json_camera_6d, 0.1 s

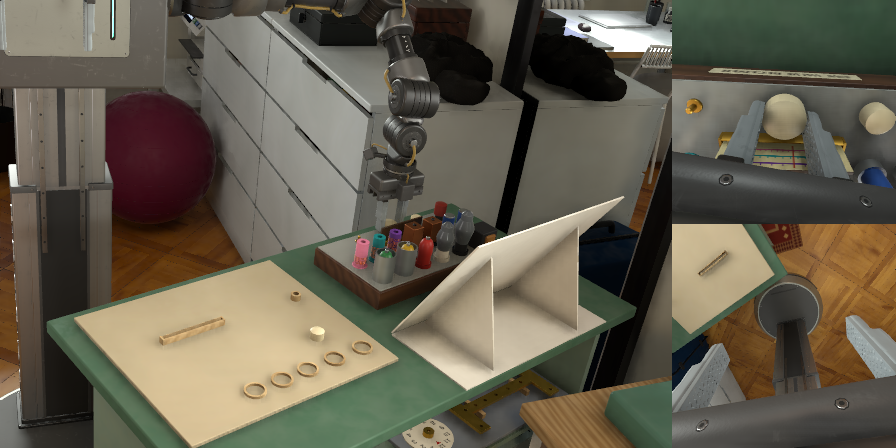R -433 -272 1321, -12 88 46, -93 5 -36, 110. L 115 -1 1906, -12 88 47, 86 -14 49, 37. Base. Camera 925, 12 -88 -46
{"right": {"position": [-0.433, -0.272, 1.321], "rotation": [0.338, 0.470, -0.815, -0.933, 0.055, -0.355], "gripper": 0.110}, "left": {"position": [0.115, -0.001, 1.906], "rotation": [-0.495, -0.459, 0.738, 0.860, -0.141, 0.489], "gripper": 0.037}, "base": [0.000, 0.000, 0.000]}

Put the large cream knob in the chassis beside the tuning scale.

{"right": {"position": [-0.433, -0.273, 1.321], "rotation": [0.338, 0.470, -0.815, -0.933, 0.055, -0.355], "gripper": 0.110}, "left": {"position": [0.114, 0.006, 1.910], "rotation": [-0.495, -0.461, 0.737, 0.860, -0.139, 0.491], "gripper": 0.027}, "base": [0.000, 0.000, 0.000]}
